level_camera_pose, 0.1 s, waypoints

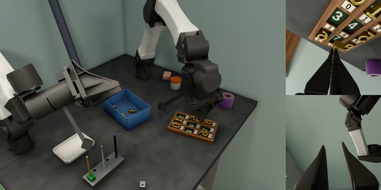R -63 292 469, 89 -32 34, 4 78 62, 31. L 193 497 606, 49 87 -3, 5 1 100, 3. Camera 1358, 0 55 83, 100 0 0
R484573367589468534504578562031 L548624402549587497505501600003

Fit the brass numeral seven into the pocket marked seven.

R484573367588469535503578562031 L549625401549587497505500600000
